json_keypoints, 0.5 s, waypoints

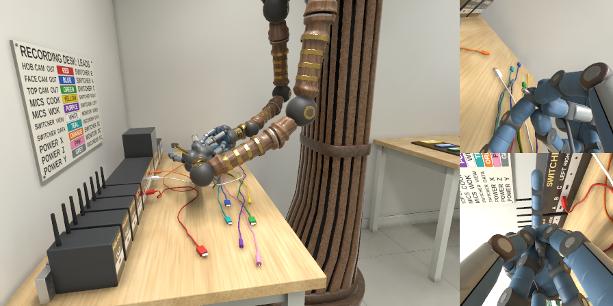R 492 24 170, 87 46 -17, -44 58 -69, 13, tips 0 -13 184, 16 -2 184, 0 20 180, -12 6 184. L 510 25 164, 1 -100 7, 14 7 99, 5, tips 0 11 160, 115 0 177, 2 -14 162, -116 0 177. Base. Camera 535 1170 436, -14 -96 -25, -99 15 -3
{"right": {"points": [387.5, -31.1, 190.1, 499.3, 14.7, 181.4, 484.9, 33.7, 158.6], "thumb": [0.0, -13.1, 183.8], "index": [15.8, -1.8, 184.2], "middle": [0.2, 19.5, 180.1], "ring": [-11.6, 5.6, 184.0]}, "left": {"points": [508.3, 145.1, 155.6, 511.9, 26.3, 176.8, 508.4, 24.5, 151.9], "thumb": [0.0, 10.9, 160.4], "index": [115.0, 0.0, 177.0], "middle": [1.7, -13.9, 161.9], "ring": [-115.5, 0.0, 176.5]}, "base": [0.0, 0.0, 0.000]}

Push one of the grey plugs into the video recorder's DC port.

{"right": {"points": [389.8, -27.1, 189.0, 506.1, 13.4, 187.8, 481.1, 45.2, 149.0], "thumb": [0.0, -29.8, 177.0], "index": [29.2, 2.0, 177.2], "middle": [0.3, 26.6, 178.6], "ring": [-32.6, -1.7, 175.0]}, "left": {"points": [506.6, 139.7, 157.2, 509.0, 20.7, 175.3, 506.2, 19.3, 155.5], "thumb": [0.0, 6.1, 157.7], "index": [115.1, 0.0, 176.9], "middle": [-0.3, -3.0, 155.9], "ring": [-115.6, 0.0, 176.4]}, "base": [0.1, -0.1, -0.001]}
